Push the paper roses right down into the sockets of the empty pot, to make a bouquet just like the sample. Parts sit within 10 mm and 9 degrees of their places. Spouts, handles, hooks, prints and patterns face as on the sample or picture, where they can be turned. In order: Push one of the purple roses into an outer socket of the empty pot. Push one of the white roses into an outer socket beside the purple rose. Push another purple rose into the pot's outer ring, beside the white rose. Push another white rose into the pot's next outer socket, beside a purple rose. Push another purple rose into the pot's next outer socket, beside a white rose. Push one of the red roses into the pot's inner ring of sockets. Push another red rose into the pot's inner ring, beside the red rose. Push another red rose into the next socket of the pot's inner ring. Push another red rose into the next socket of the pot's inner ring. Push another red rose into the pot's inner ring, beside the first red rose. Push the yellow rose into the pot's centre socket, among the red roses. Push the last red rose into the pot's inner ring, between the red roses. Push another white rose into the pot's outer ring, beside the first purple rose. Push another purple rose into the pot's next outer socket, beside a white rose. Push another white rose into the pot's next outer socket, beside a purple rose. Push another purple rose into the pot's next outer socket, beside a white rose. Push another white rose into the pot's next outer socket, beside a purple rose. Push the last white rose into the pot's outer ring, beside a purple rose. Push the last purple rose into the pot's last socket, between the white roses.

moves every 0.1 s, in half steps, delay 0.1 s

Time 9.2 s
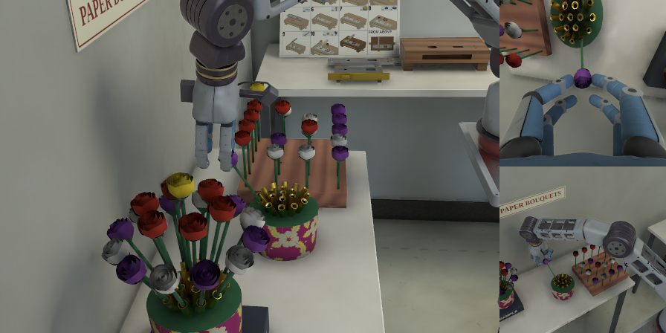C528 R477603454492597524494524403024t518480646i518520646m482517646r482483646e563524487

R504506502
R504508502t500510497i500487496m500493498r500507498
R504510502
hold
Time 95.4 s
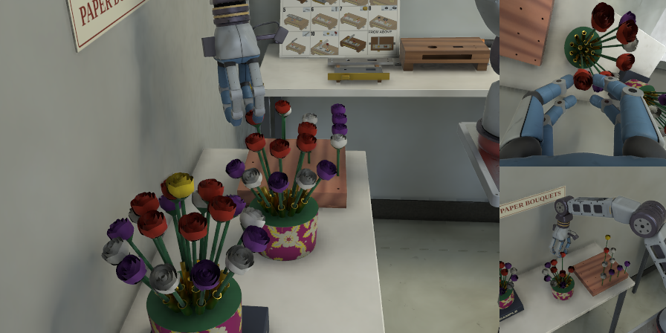C528 R489593472508597478526477406023t518481646i518521646m482517645r482483645e571506511

R502508498t500509497i501486496m500493498r500507498
R502508498t500509497i501487496
Ri501488496
R500504500i501488496
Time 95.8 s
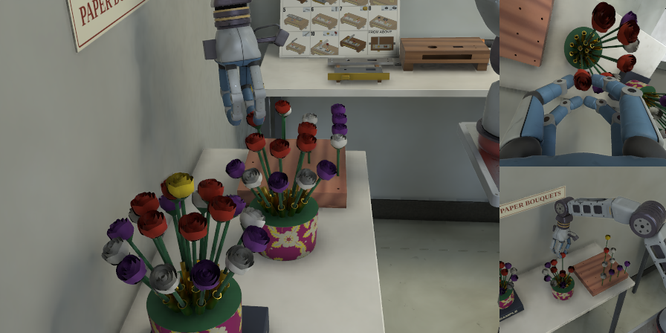C528 R489594471508597478526477406020t518482646i518519646m482508642r482492642e571506511

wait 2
Rt500504499i501494499
R500500500t500499500i500501500
R500496500m500501500r500499500
R498492502t500499500i500501500
R494476508t500499500i500501500m500502500r500498500
R490462516t500499500i500501500m500502500r500498500
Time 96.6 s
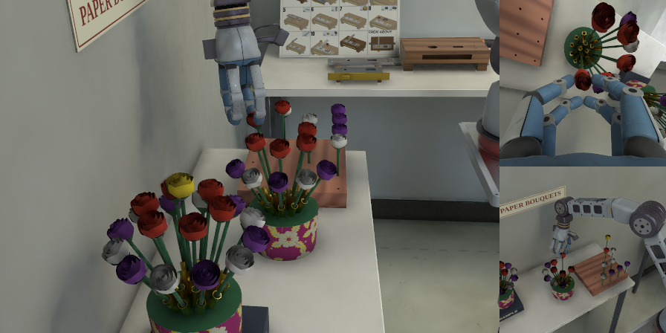C528 R489593471508597478526477406022t518482646i518520646m482509642r482492642e571506511

R487466530t500495500i500505500m500506501r500494501
R487486538t500491500i500509500m500514503r500486503
R493506530i500507500m500515503r500485503
R498518512m500512503r500487503
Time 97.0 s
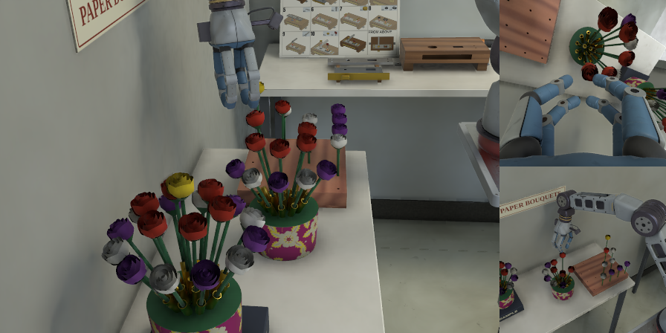C528 R486588477508597478525477406032t518476646i518524646m482515643r482486644e571506513

R504524500m500507502
R504524498i500500501r500496501
R504526496m500502500
R504528494
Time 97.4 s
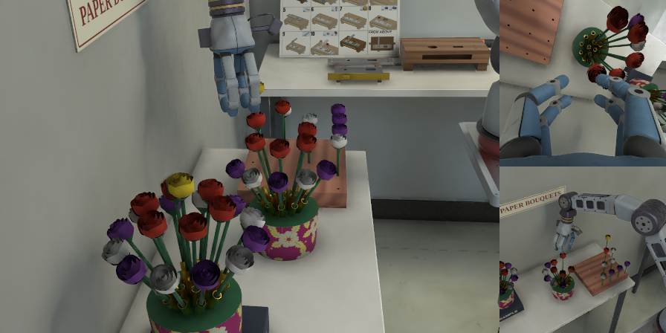C528 R487591478508597478526477406039t518472646i518527645m482527647r482473646e571506514

R506524494i500502501m500501500r500499500
R504520496i500502501
hold
Ri500503502
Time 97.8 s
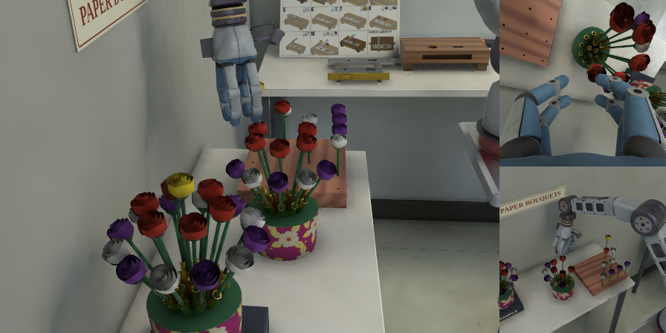C528 R487595478508597478525477406039t518472646i518527646m482528646r482472647e570507513

R502508498502500500500
R502506498
hold
Ri500502501
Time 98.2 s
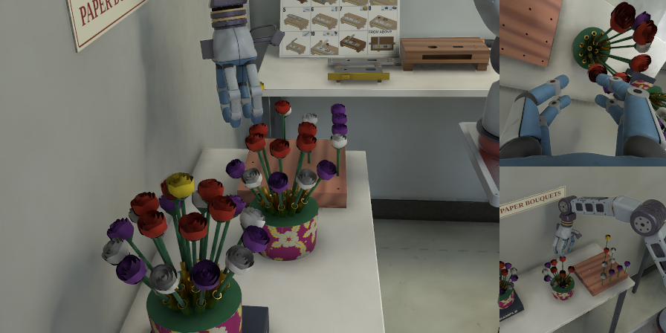C528 R487596478509597478525477406040t518472646i518528647m482528647r482472647e570507513

R500502500
R498492506
R496478520502502502500
R497472548504502504500i500499500
R497474578504504506500i500498499
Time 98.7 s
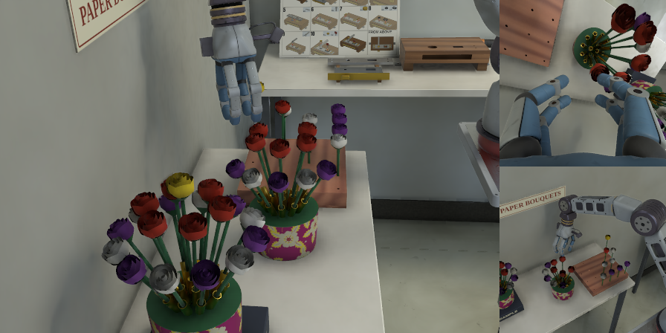C528 R487594479508597479525477406042t518472646i518530648m482528647r482472647e571506514

R502484600506504506500
R504494610508504508500
R506502612510506510500
R506504612510506510500
